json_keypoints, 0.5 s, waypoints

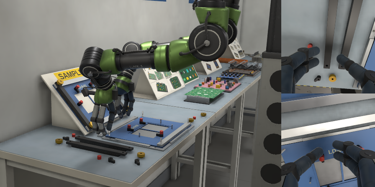R 462 -23 67, 5 -14 -99, -7 -99 14, 17, tips 0 -17 146, 12 16 147, -12 17 147. L 398 215 81, 0 0 -100, 1 -100 0, 31, tips 0 24 145, 12 -23 146, -12 -23 146. Base. Camera -227 1228 468, 43 -88 -22, -89 -45 3
{"right": {"points": [456.5, -6.6, 185.8, 463.5, -5.2, 64.6, 460.9, -41.6, 69.7], "thumb": [0.0, -17.4, 145.6], "index": [11.5, 16.4, 146.6], "middle": [-11.5, 16.6, 147.0]}, "left": {"points": [397.8, 214.5, 201.5, 398.7, 189.3, 81.5, 398.0, 239.9, 81.5], "thumb": [0.0, 24.3, 145.1], "index": [11.5, -23.4, 146.4], "middle": [-11.5, -23.5, 146.5]}, "base": [0.0, 0.0, 0.000]}

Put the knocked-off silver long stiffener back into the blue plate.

{"right": {"points": [478.6, 107.7, 171.1, 495.0, 93.6, 51.6, 489.4, 58.1, 60.7], "thumb": [0.0, -18.3, 146.4], "index": [11.5, 16.5, 146.5], "middle": [-11.5, 16.7, 146.9]}, "left": {"points": [397.4, 215.0, 201.5, 398.4, 189.4, 81.5, 397.7, 240.6, 81.5], "thumb": [0.0, 24.6, 145.2], "index": [11.5, -23.8, 146.5], "middle": [-11.5, -23.8, 146.5]}}
